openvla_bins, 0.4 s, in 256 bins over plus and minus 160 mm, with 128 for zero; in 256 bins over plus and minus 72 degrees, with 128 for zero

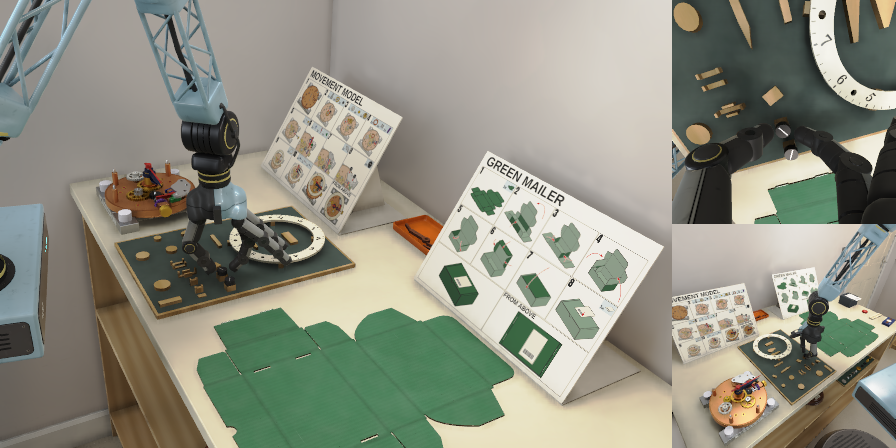R -226 76 1430, 0 88 48, 99 -8 15, 24, tips 0 -25 176, 30 123 158, 0 23 178, -30 124 157. Base. Camera 804, 5 -88 -47

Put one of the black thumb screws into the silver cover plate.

128 133 131 128 128 128 42 128 128 128 128 128 128 128 128 128 128 128 128 128 128 128
